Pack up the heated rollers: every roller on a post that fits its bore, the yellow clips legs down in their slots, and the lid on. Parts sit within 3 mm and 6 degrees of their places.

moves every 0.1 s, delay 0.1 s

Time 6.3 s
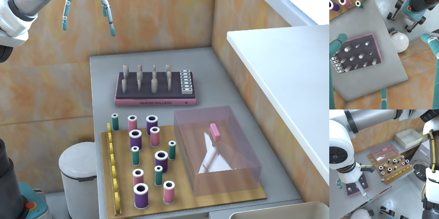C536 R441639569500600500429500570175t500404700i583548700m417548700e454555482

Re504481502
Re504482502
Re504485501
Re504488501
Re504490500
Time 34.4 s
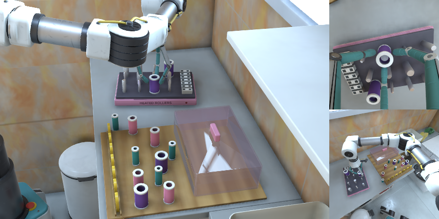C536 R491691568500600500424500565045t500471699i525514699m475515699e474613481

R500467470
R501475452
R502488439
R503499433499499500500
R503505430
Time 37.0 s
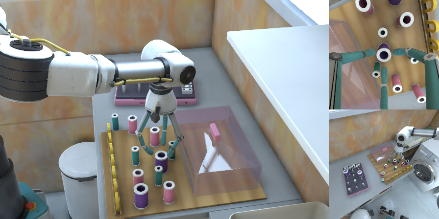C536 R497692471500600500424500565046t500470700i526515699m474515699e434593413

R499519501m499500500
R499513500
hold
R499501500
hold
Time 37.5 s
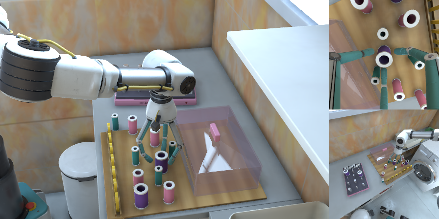C536 R497699471500600500424500565052t500468700i528516700m472516700e436594415

hold
Rt500504500i497498500m503498500
Rt500506500i495497500m505497500
hold
Rt500506500i495497500m505497500
Rt500506500i495497500m505497500
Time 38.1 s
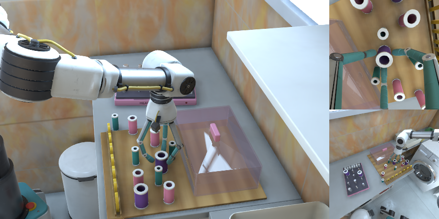C536 R497699471500600500424500565041t500474700i523513700m477513700e436594415

Rt500506500i495497500m505497500
Rt500506500i495497500m505497500
Rt500504498i495497498m505498498
Rt500508497i490494496m510494496
Rt500511496i485491494m515491494
R498497500t500511497
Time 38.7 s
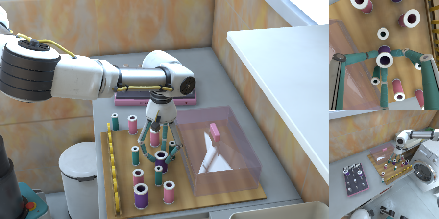C536 R497699471500600500424500565032t500479699i520511700m480512700e436594415

R498486500i485492495
R498473502
R497459511i485493495
R494453523
R491460541
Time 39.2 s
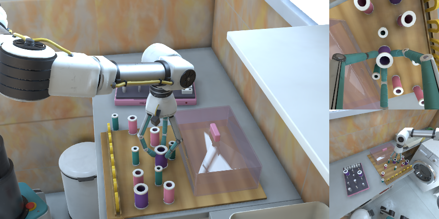C536 R497692472500600500424500565031t500479699i519511699m480511699e434593414

R488472555
R486483564
R486488568
R485490569
R485491570
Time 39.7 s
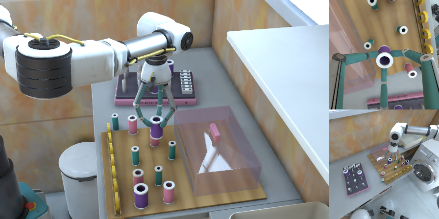C536 R493681493500600500424500565031t500479699i519511699m480511699e443596420

R485492570
R485492570
R485491569e535514547
R485491569e533512551
R485491569e531510554
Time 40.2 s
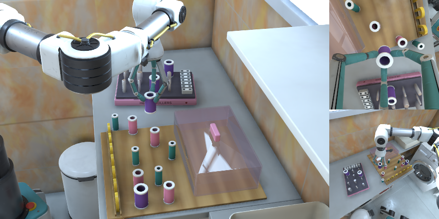C536 R488678522500600500424500565031t500479699i519511699m480511699e459603438

R485492569e529508559
R485491569e526507561
R485491569e522508562
R485491569e518508562
R485491569e515505565
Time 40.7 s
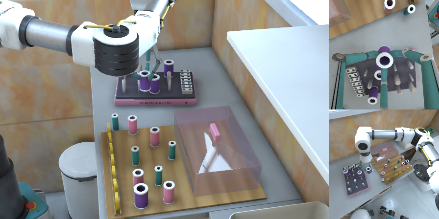C536 R482675550500600499424500565031t500479699i519511699m480511699e471607463

R485493567
R486494564
R488500551
R491507536
R495508519
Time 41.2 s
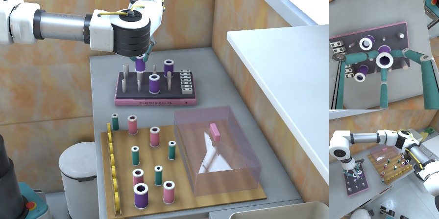C536 R477673577500600499424500565031t500479699i519511699m480511699e476608489

hold
hold
hold
hold
R498503499
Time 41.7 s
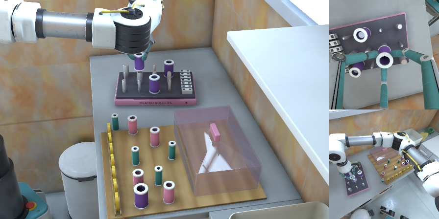C536 R476676582500600500424500565031t500479699i519511699m480511699e476610493

R498506498
R498509498
R498510499
R498513499
R498516500
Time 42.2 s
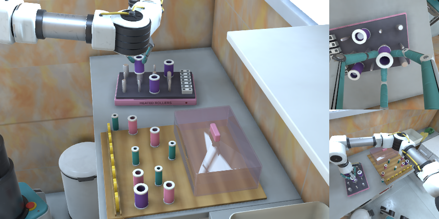C536 R476679581500600500424500565031t500479699i519511699m480511699e476611493

R499522499
R499526499
R498525499
R498520500
R498512500
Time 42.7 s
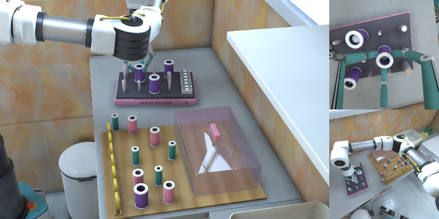C536 R476689581500600500424500565031t500479699i519511699m480511699e475615492

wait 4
R499499500t500505499i493497498m508496498
Rt500500499i500500501m500500501
Rt500499500i501500500m499500500
Rt500498500i501501500m499501500
Rt500498500i501501499m498501499
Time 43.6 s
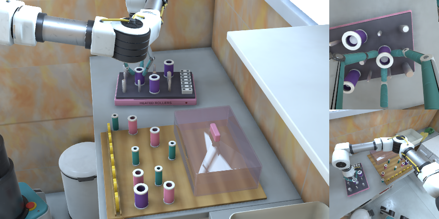C536 R476691581500600500424500565034t500478699i520512700m479512700e475616492

R498499500t500497500i502502500m498501500
Rt500494500i504503500m496502500
Ri504502500m497502500
hold
hold
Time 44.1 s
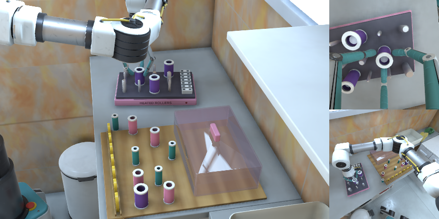C536 R476691581500600500424500565044t500472699i524515700m475514700e475616492

R499492500
R499479499
R499468490
R500463474
R500469456
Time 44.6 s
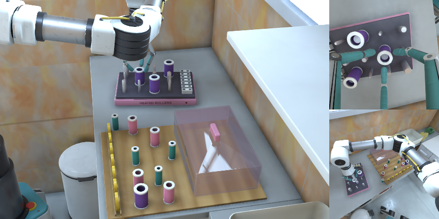C536 R476685580500600500424500565046t500471699i525515699m475515700e475614491

R502482442
R502495433
R502503430
R502505429
R502505429
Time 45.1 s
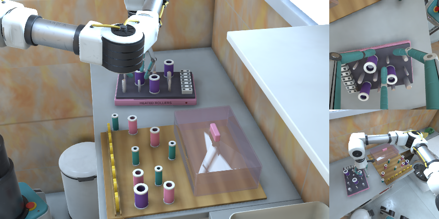C536 R478680555500600501424500565046t500471699i525515699m475515700e473610469

R502505429
R502505429
R502505429
R502505429
R502505429
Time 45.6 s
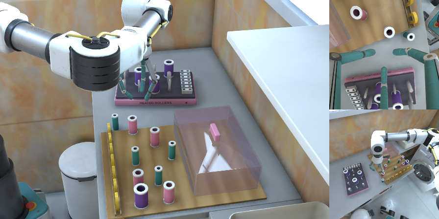C536 R479683526500600500424500565046t500471699i525515699m475515700e461605442

R502505429
R502505429
R502505429e452479457
R502505429
R502505429
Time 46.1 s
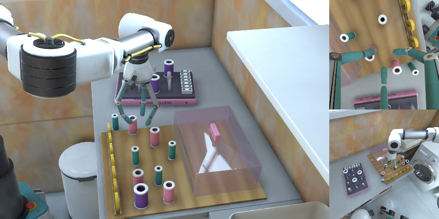C536 R481686496500600500424500564046t500471699i525515699m475515700e443595420

R502505429
R502505429
R503505429e457487478
R502505429
R502505429
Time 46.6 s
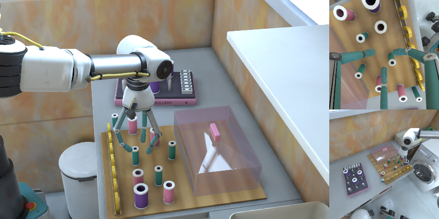C536 R483688467500600500424500565046t500471699i525515699m475515700e424588408

R502505431
R502505438e475497491
R502504450499501500500e482501493
R501502466
R500500481
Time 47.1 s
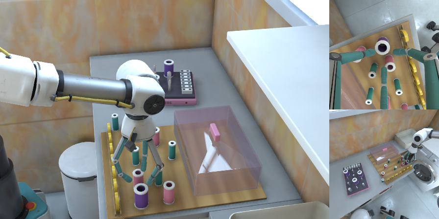C536 R484691441500600500424500565046t500471699i525515699m475515700e410585403

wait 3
R499499501
hold
hold
R499499502
R500499503
hold
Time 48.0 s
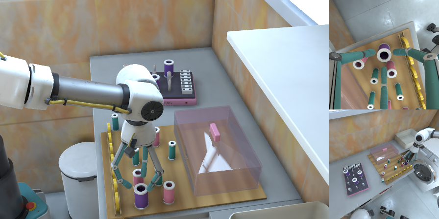C536 R484691438500600500424500565046t500471699i525515699m475515700e409585402

hold
hold
hold
R499507501t500497500i503502500m497502500
R499515501
R499521501501499500500
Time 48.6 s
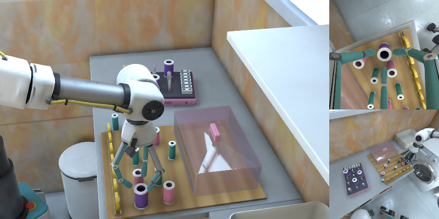C536 R484691439500600500424500565047t500470699i526515699m474515700e409585402

R499521501i501500500
R499515501
hold
hold
hold
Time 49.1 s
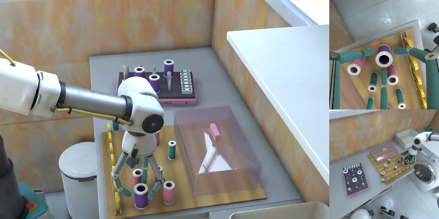C536 R484699439500600501424499565052t500468699i528516699m472516700e412586403

hold
Rt500504500i496498500m504497500
hold
Rt500504500i496498500m504497500
Rt500504500i496498500m505498500
Rt500504500i496498500m505498500
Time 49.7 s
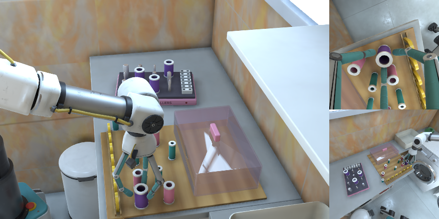C536 R484699439500600501424500564043t500472699i524514699m476514699e412586403

Rt500504500i496498500m504498500
Rt500504500i496498500m504497500
Rt500504500i496497500m504497500
Rt500501500i499499500m501499500
Rt500504499i494496498m506496498
Rt500509497i488493496m512493496
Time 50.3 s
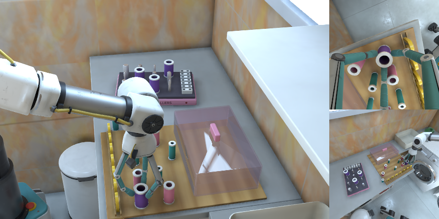C536 R484699439500600501424500564034t500476700i521512700m480511700e412586403

Rt500511497i486492495m515492495
R499492501
R499480501m514492495
R499465505e492496498
R497452512e491494498
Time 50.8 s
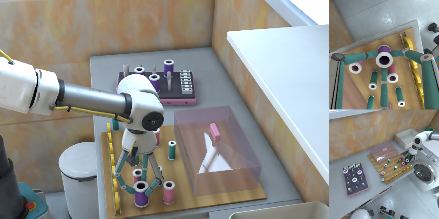C536 R484696439500600501424500564031t500478699i519511699m481511699e411586403

R495452527e497495500
R493462544e509495504
R491477558e522501508
R490488567e531505511
R490493569e534508512
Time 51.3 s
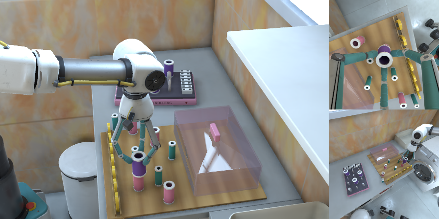C536 R482681453500600500424500565031t500478699i519511699m481511699e411583403

R489495570i486494496e538510515
R489496571e542514518
R489496571e545515522
R489496571e546519524
R489496570
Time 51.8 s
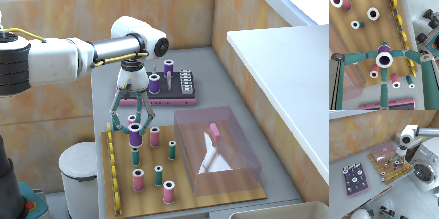C536 R478679482500600500424500565031t500478699i519511699m481511699e426587409

R489496570
R489496570
R488496570
R488496570
R488495570
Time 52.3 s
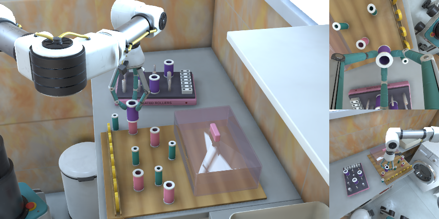C536 R474678510500600500424500564031t500478699i519511699m481511699e447597424

R489495570
R489495570
R488496570
R488496570e530517565
R488496570e526513567
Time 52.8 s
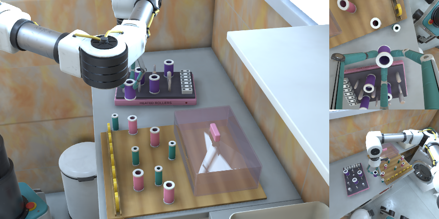C536 R470677539499600500424499565031t500478699i519511699m481511699e465607448

R488495570
R488496570
R488495569
R489495569
R489496568
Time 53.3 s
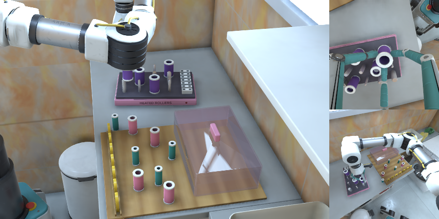C536 R466676568499600500424499564031t500478699i519511699m481511699e474612478

R488496568
R489497560
R491499548
R493501532
hold
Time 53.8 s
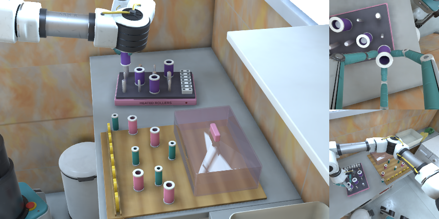C536 R462675593499600500424500564031t500478699i519511699m481511699e474614504

hold
hold
hold
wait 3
R498498499
hold
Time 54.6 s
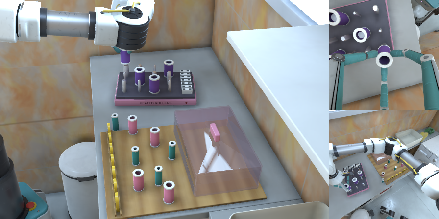C536 R462676595500600501424499564031t500478699i519511699m481511699e474615508

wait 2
R499503499
R499507499
R499510499
R499510500
R498513500
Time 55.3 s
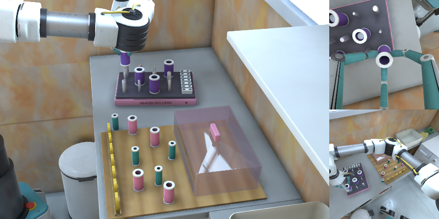C536 R462678595500600501424499564031t500478699i519511699m481511699e474615507

R498516500
R498522500
R499525500
R498525500
R498521499i486495496m514491495
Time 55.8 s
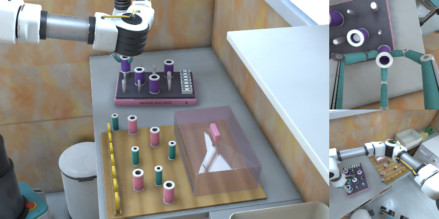C536 R462686595500600500424499564031t500478699i519511699m481511699e473619507

hold
hold
R499501500
Rt500505498i491496497m511495496
hold
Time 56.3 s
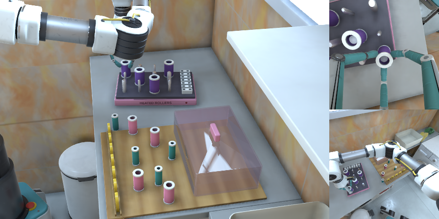C536 R462691595500600501424499564031t500478699i518512699m481511699e473621506

hold
Rt500503500i495498499m506497499
Rt500500501i499500500m500500501
Rt500499500i501501500m499500500
Rt500499500i501501500m499501500
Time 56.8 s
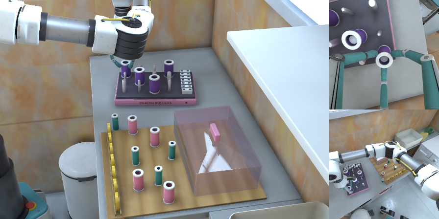C536 R462691595500600501424499564034t500477699i519512699m479512700e473621506

Rt500498500i502501500m498501500
Rt500497500i502501500m498501500
Rt500495500i504502500m496502500
hold
Ri503501500m498502500
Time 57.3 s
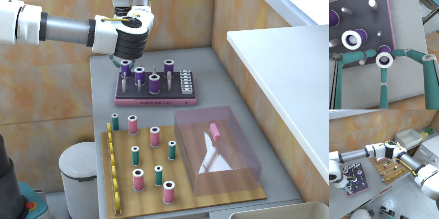C536 R462691595500600501424499564042t500472699i523514699m476513700e473621506

hold
R498493499
R499481498
R500472490500499500500
R502468475500498500500e506483476
R504475458500496500500
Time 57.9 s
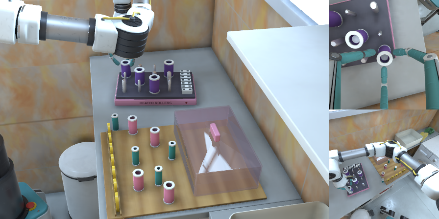C536 R462687594500600501423499564045t500471699i525515700m475515700e473620506

R507487444499495500500
R507500437499494500500
R508507434499494500500
R508509434499494500500
R508509433500494500500
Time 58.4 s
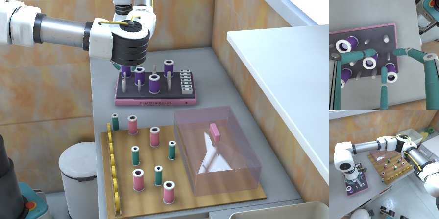C536 R465682573500600500419500559045t500471699i525515700m475515700e474615485

R507509434500494500500
R507509434499493500500
R507509434499493500500
R508509434499493500500
R508510434499494500500
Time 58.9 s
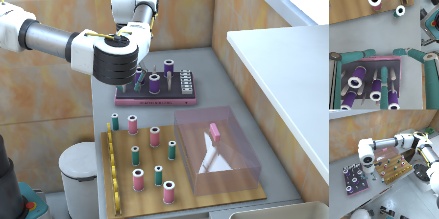C536 R469687546500600500414500551045t500471699i525515700m475515700e468612457

R507509436500494500500
R506508443500495500500
R505506454500496500500
R503504469
hold
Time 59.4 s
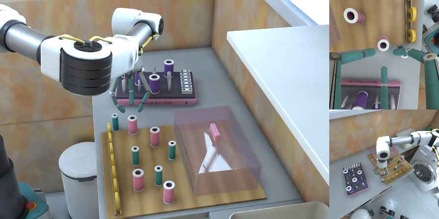C536 R473691521500600500410500544045t500471699i525515700m475515700e456604435

R500500494499499500500
R499499498
hold
hold
R499506500i500499500m501499500
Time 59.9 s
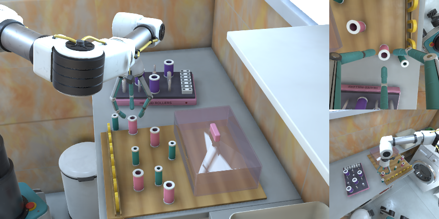C536 R473691516500600500410500543045t500471699i525515700m475515700e454602432

R499514500t500504499i494496498m507496498
R499519500t500501501i499499500m501499500
R498519500
R498513500501500500500t500498501
Rm498501500
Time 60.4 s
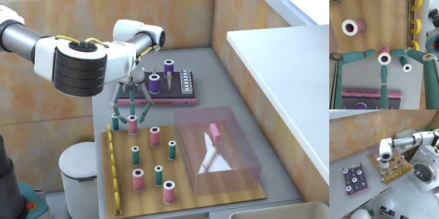C536 R474697516500600499410500543042t500472700i523514699m477513700e455603432

hold
hold
hold
Rt500506500i496498500m504498500
hold
Rt500506500i496498500m504498500
